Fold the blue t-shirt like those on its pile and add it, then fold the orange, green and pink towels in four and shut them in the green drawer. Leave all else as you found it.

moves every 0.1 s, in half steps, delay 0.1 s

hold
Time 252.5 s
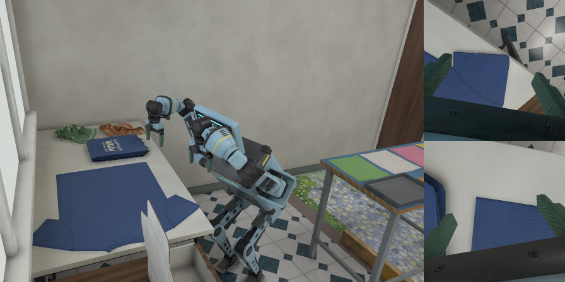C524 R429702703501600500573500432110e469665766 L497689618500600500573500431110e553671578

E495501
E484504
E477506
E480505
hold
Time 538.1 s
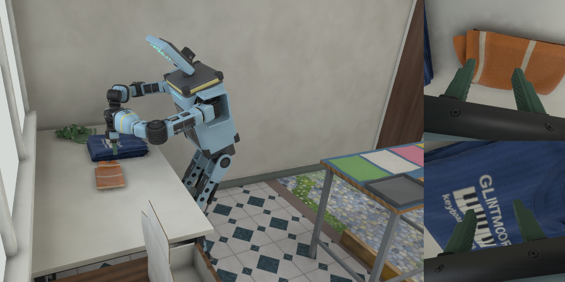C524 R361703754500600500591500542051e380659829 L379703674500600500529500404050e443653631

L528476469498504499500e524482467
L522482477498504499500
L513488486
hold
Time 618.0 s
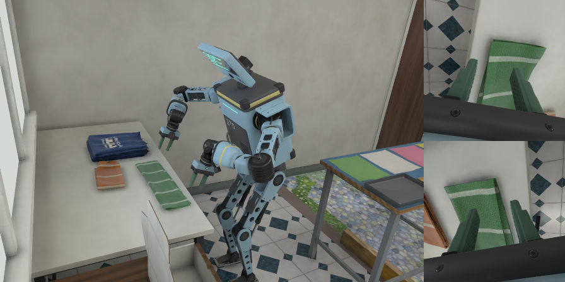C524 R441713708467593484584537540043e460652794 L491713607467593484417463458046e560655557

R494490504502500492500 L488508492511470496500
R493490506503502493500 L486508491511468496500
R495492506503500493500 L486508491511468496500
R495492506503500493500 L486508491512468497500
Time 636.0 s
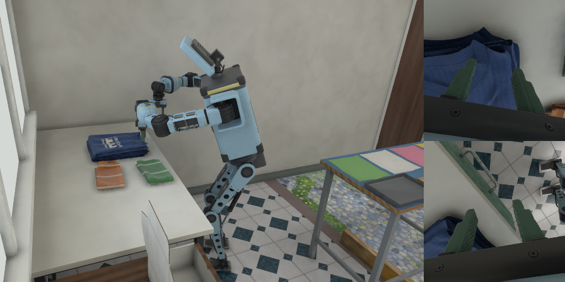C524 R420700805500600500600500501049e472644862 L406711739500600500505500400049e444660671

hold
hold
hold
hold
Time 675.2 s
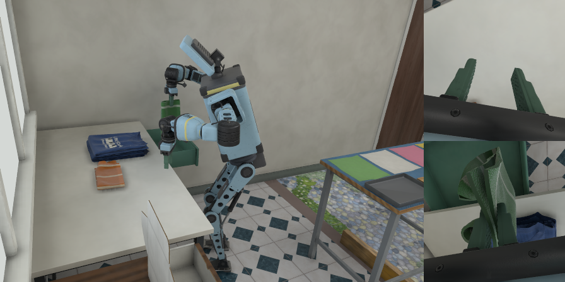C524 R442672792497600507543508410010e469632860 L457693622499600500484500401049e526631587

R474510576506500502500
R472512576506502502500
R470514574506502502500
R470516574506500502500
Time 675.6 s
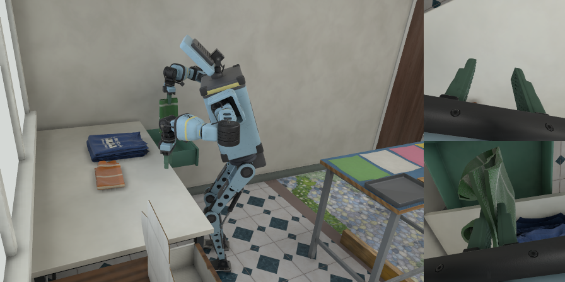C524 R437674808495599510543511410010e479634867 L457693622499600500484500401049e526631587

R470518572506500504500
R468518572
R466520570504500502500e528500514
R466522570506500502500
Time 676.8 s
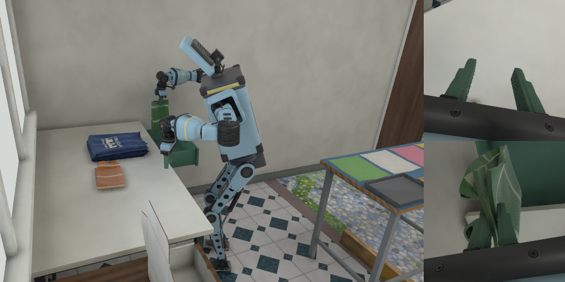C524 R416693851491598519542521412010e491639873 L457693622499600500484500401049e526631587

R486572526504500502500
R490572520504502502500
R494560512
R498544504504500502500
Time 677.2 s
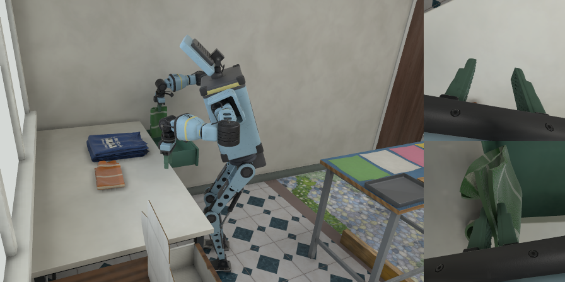C524 R413708857490597521542523412010e490643873 L457693622499600500484500401049e526631587

R500522500
R500506500
hold
hold
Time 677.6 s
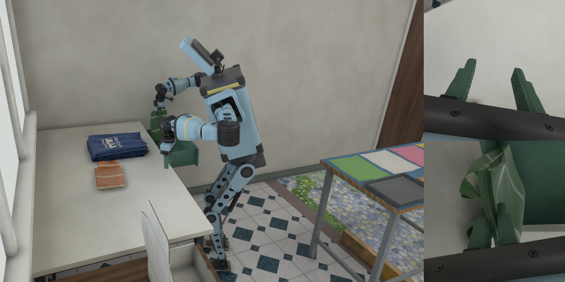C524 R413714857490597522542525412010e489645872 L457693622499600500484500401049e526631587

hold
R500500500
hold
hold
hold
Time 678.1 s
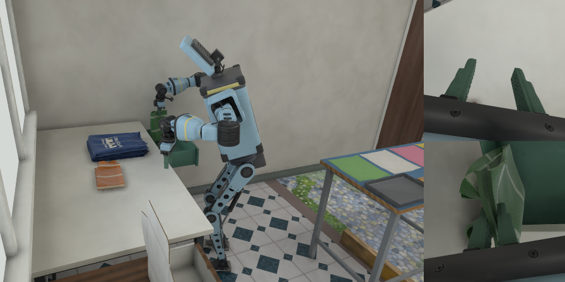C524 R413714857490597522541524412010e489645872 L457693622499600500484500401049e526631587

hold
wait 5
R500510500504500502500
R500524500506500504500
R502540496508498504500
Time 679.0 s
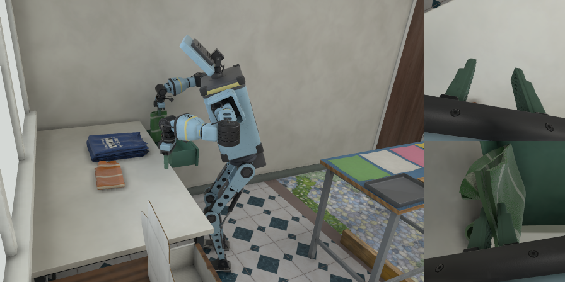C524 R413716857489597523541526413010e489645872 L457693622499600500484500401049e526631587

R504548492510500504500
R508550484512500506500
R512544476512500506500
R514538468510500506500e490510494
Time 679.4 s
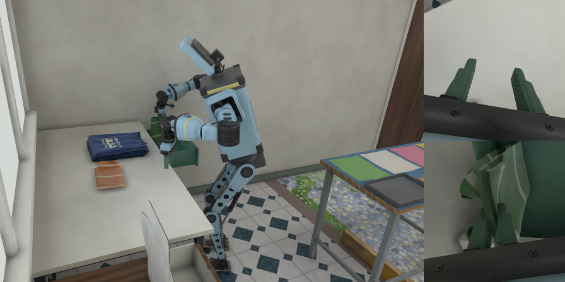C524 R414726855486594530541533415010e488649871 L457693622499600500484500401049e526631587

R516534462508500504500
R518530460508500504500
R520530460508500502500
R518530460508500504500
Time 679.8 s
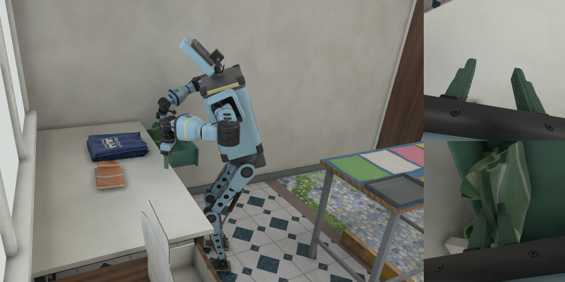C524 R418733847483592535539539417010e486652869 L457693622499600500484500401049e526631587

R518532460508500504500
R518534462508500504500
R518536462508500502500
R518536462508500502500
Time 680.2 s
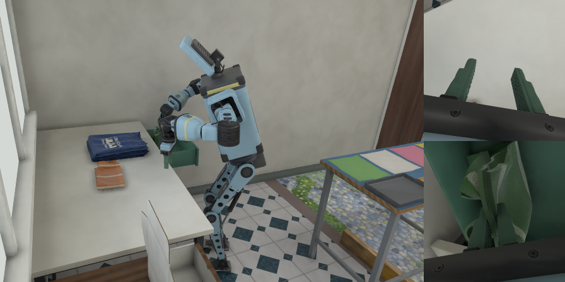C524 R422740838480590540538544419010e483657867 L457693622499600500484500401049e526631587

R516536462508500504500
R516538464508500504500
R516538464508500504500
R518538466510500504500e478528472
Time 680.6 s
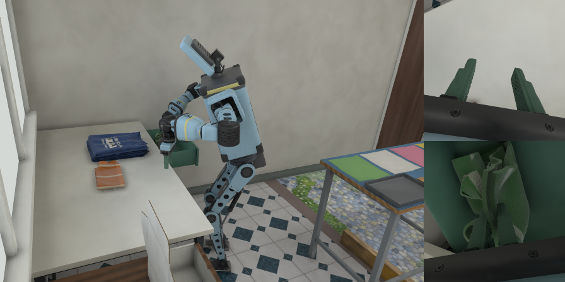C524 R426748830479587544537549421010e479663862 L457693622499600500484500401049e526631587

R516536464510500504500
R516536464510500504500
R518538464508500504500
R518538466510500504500
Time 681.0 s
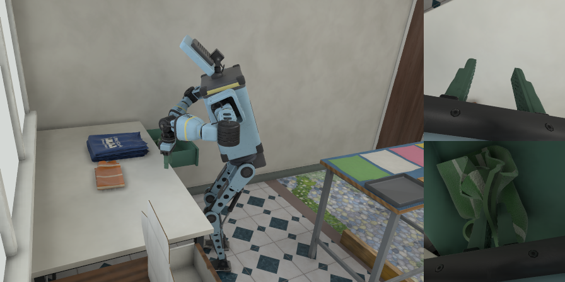C524 R429756823476583550536555425010e474670855 L457693622499600500484500401049e526631587

R516536466510498504500
R512528472510500504500
R508520480508500504500
R504510490
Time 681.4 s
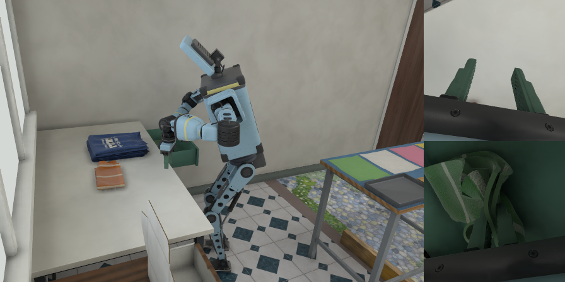C524 R432763816474579555534561428010e472678848 L457693622499600500484500401049e526631587

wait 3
R500500500
hold
R502500500
R504502494498500498500
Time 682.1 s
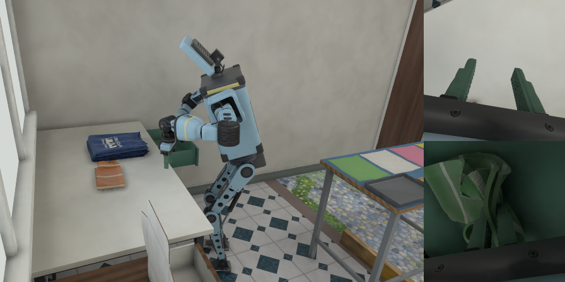C524 R433764815473579555534562429010e471679846 L457693622499600500484500401049e526631587

R506506490496502498500
R506508488494502498500
R506506488496500496500
R504502492498500498500
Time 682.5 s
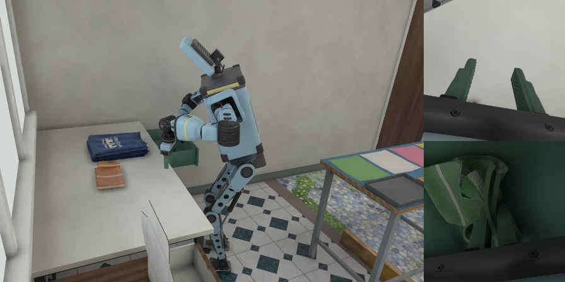C524 R434765813475581553535558426010e472680846 L457693622499600500484500401049e526631587

hold
hold
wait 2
R500500500498500500505
R498498500496500498510
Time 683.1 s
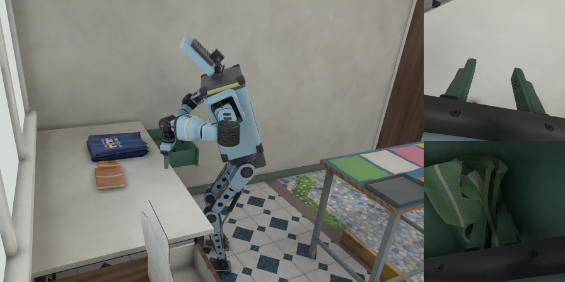C524 R434765812475582552535558426010e472680846 L457693622499600500484500401049e526631587

R498498502496500498507
R500496502494500498510
R500498500494498496500
R498498498494498496518
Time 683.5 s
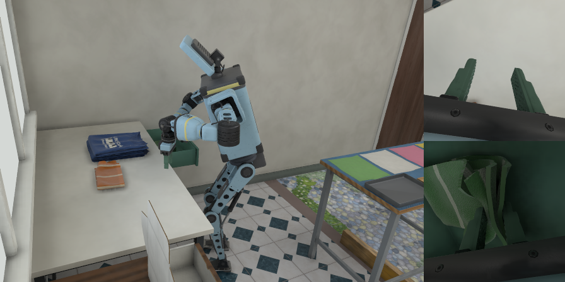C524 R434765813477584549536554424029e472679847 L457693622499600500484500401049e526631587

R500498498492500498500
R502498498490500496505e502486512
R506502490482500492500
R508502480472500488504
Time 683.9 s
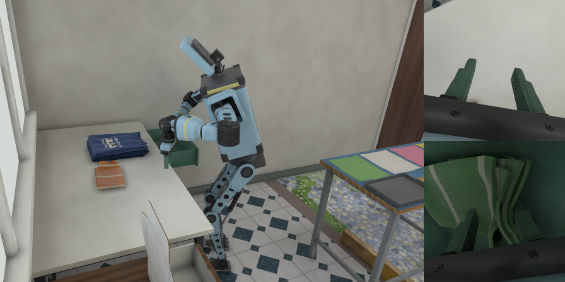C524 R434765812479588543538547421046e473677849 L457693622499600500484500401049e526631587

R514502472468500486500
R516502464470500486500
R520502456474500488500
R520502452476500490500
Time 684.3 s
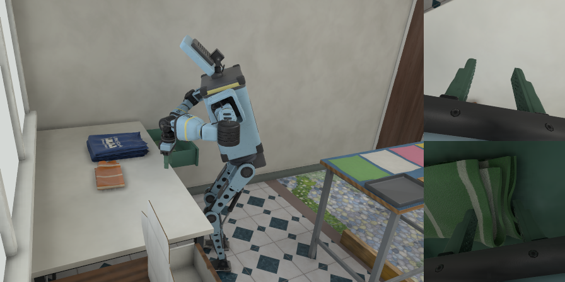C524 R438765805489597523542525413050e475675853 L457693622499600500484500401049e526631587

R520502454478500490500
R518498460480500490500
R512480476
R504460494500500500500e494480510
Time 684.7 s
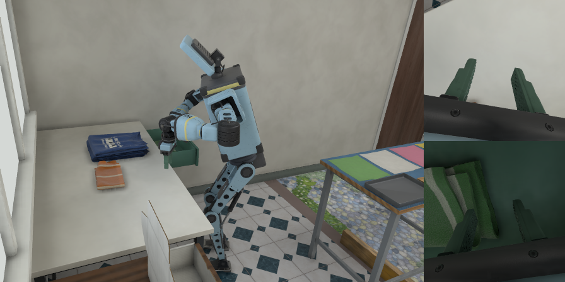C524 R442765796496600508543509410050e476675854 L457693622499600500484500401049e526631587

R500450500506500504500
R500450502506500502500
R498450502504500502500
R498450502504500502500
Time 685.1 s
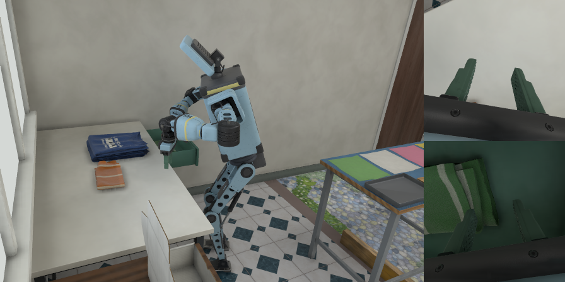C524 R442754796494599511543512410050e475671856 L457693622499600500484500401049e526631587

R500450500504500500500
R500450500504500500500
R500450500504500502500
R500452500
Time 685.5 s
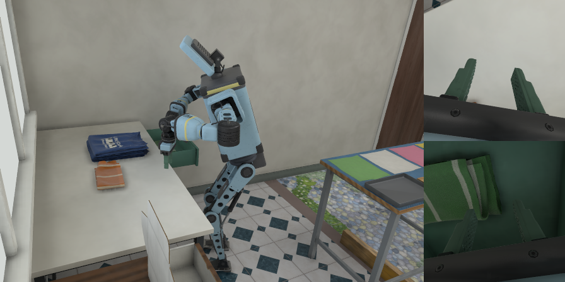C524 R442743797493599514543515411050e475667857 L457693622499600500484500401049e526631587

R500462500502500500500
R500472500502500500500e492484502
R500486500
R500496500
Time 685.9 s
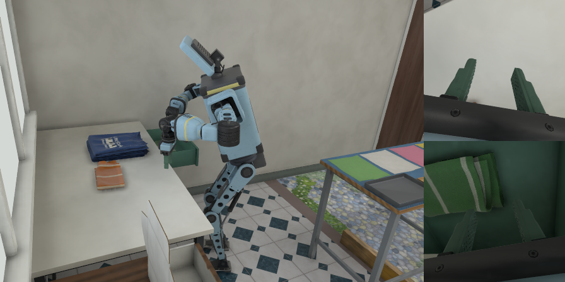C524 R442736797492599515543517411050e474664859 L457693622499600500484500401049e526632587

hold
hold
R496512506
R494528514498500498504
R492544522496500498500
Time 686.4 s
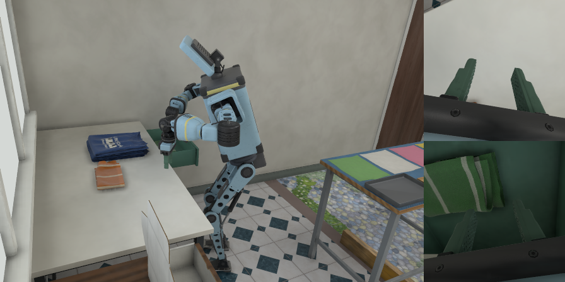C524 R441737797493599515543517411050e474663859 L457693622499600500484500401049e526632587

R488554528494500498505
R488560530492500496500
R488560530492500498503
R490558530494500498500
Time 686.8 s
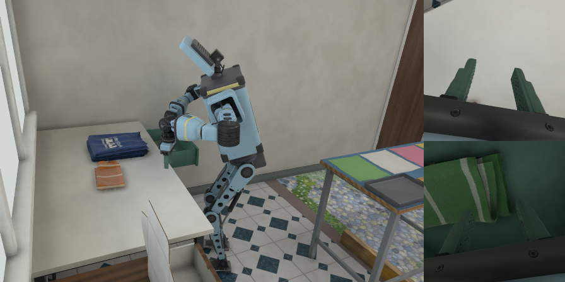C524 R439749803495599510543511410060e477666860 L457693622499600500484500401049e526632587

R490556528494500498500
R490546522494500498500
R494534516
R496516508
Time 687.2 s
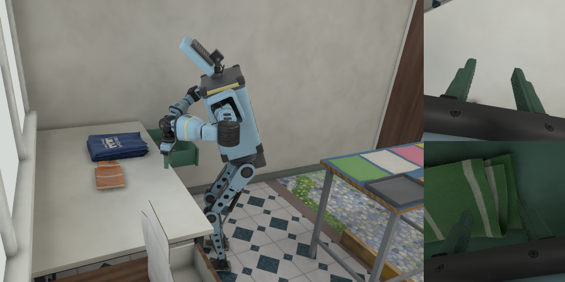C524 R437760808497600506543507410060e480669860 L457693622499600500484500401049e526632587

R498506502
hold
hold
R502504500
R502510500e496498496
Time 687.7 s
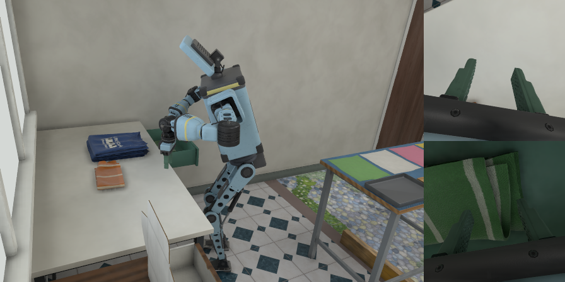C524 R436761809497600506543507410060e480670860 L457693622499600500484500401049e526632587

R500516500
R498520502
R502524500500500498500
R502522500
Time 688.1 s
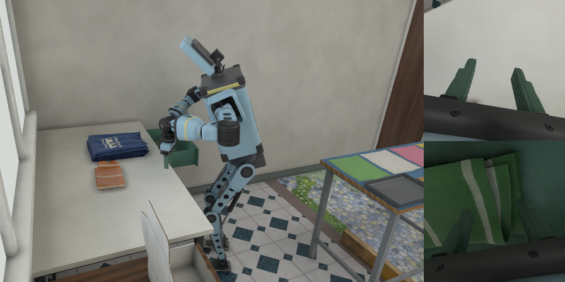C524 R436765809497600506543507410060e479670859 L457693622499600500484500401049e526631587

R500518500
R500514502
hold
hold
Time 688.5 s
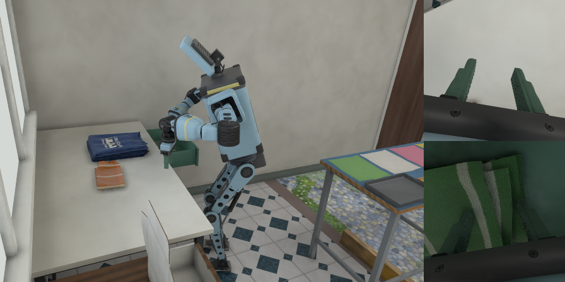C524 R437769809498600506543506410060e479672857 L457693622499600500484500401049e526631587

hold
R500502500
hold
R500504500
hold
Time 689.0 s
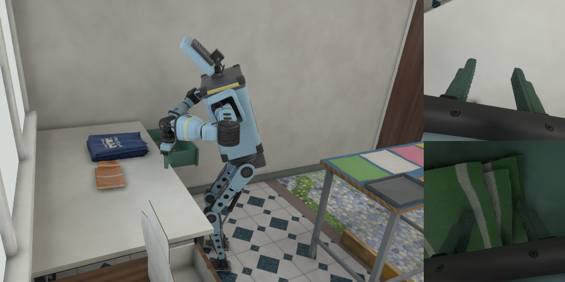C524 R437769809498600506543506410060e479673857 L457693622499600500484500401049e526631587

R500502500
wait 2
R500502500
R500504500
R500504500
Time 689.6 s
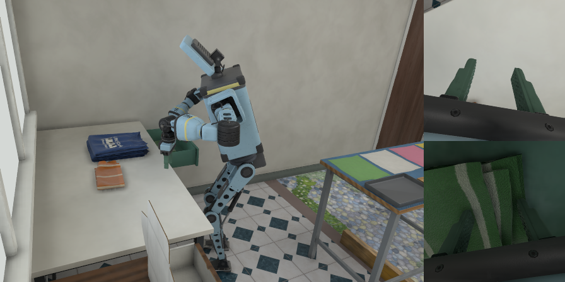C524 R437770809497600506543507410060e479673857 L457693622499600500484500401049e526631587

R500504500
hold
hold
hold
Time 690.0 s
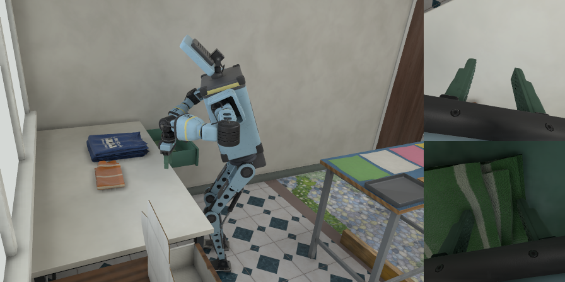C524 R437770809497600506543507410060e479673857 L457693622499600500484500401049e526631587

R500502500
hold
R500504500
R500506500
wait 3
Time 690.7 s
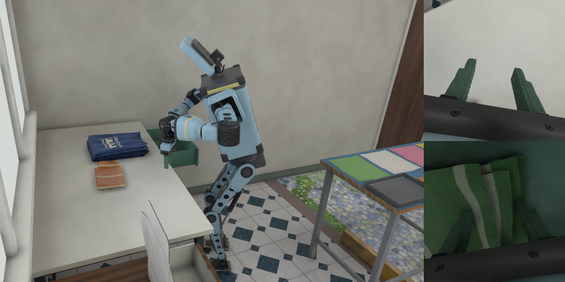C524 R437771809497600506543507410060e479673857 L457693622499600500484500401049e526631587

R500502500498500500497
R500502502498500498492
R498502504
R498502506498500500494
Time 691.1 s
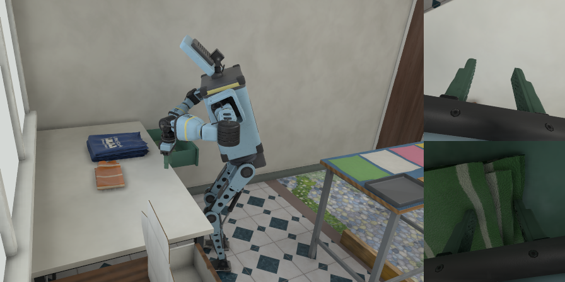C524 R436771809498600506543506410052e479673857 L457693622499600500484500401049e526631587

R498502506498502500500
R498502506498502500495
R496502508
R496502508500500500494
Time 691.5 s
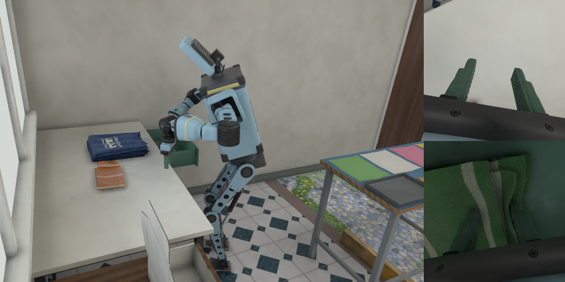C524 R436771811498600505543505410042e479673857 L457693622499600500484500401049e526631587

R496502508502500500500
R498504506502500500494
R498504508502500500500
R498502508502500500494
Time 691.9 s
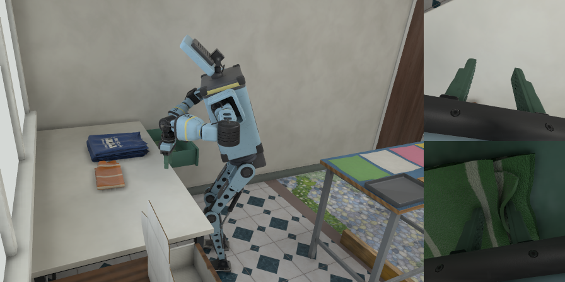C524 R435771812498600506543506410030e479673857 L457693622499600500484500401049e526631587

R496502508502500502500
R498504506502500502494
R498504508504500502500
R498502508504500500494
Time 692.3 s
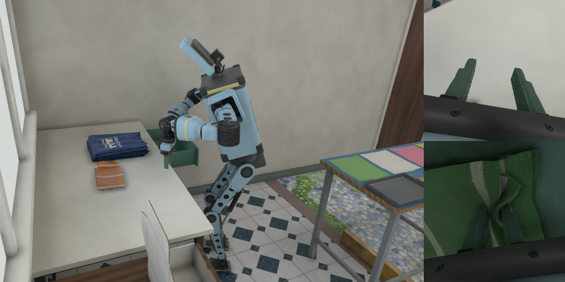C524 R435771813496600508543509410019e479673857 L457693622499600500484500401049e526631587

R498502508504500500500
R498502506504500502495
R498502508504500502500
R498502508504500502495
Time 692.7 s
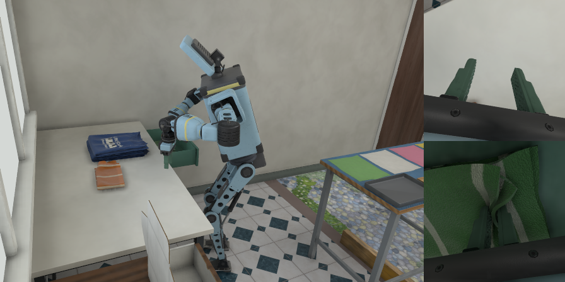C524 R434770814495599511543512410010e479673857 L457693622499600500484500401049e526631587

hold
hold
R498504502
hold
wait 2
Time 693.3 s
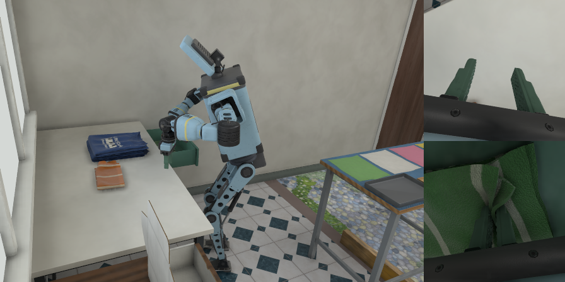C524 R434771815495599512543513411008e479673857 L457693622499600500484500401049e526631587

hold
R500496502
R498486504
R498476506
R498468506498500500500
R498464504496500498500
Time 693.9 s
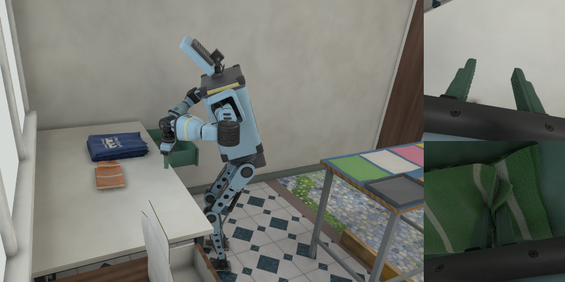C524 R434768816495599512543513411007e480671858 L457693622499600500484500401049e526631587

R496464504
R496464504
R498466504498500498500e502476512
R498472504
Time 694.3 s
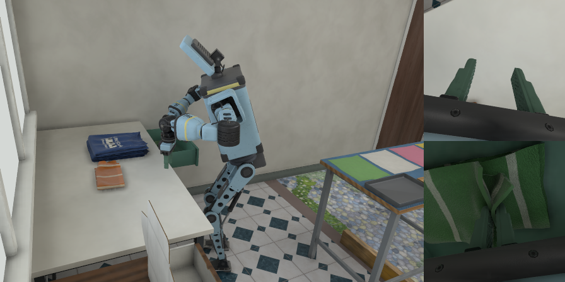C524 R433760817495599511543512410007e481667861 L457693622499600500484500401049e526631587

R498480502
R500490502
hold
hold
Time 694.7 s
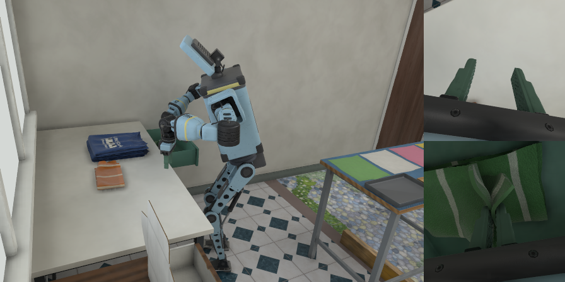C524 R433755817496599510543511410007e481664863 L457693622499600500484500401049e526631587

R500500500
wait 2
R498492504498502500500
R496484508
R494476512498500500500
R494470514
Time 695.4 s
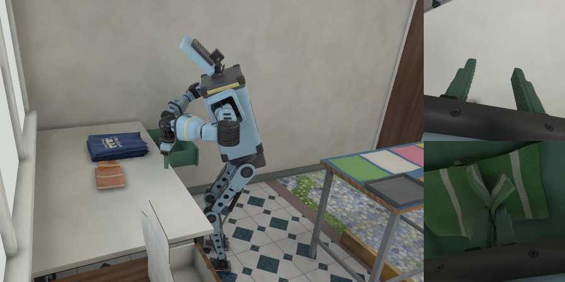C524 R432754818496600509542510410007e482663864 L457693622499600500484500401049e526631587

R492464516496500498500
R492464516
R492466516496500498500
R492466516496500500500
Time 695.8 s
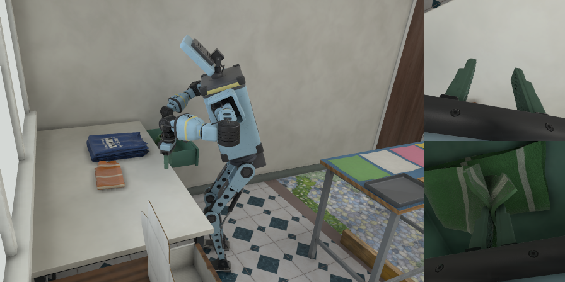C524 R431747822497600507543508410007e484659866 L457693622499600500484500401049e526631587

R492464516496500500500
R494466516496502498500
R494472512496500498500
R496480508496500498500
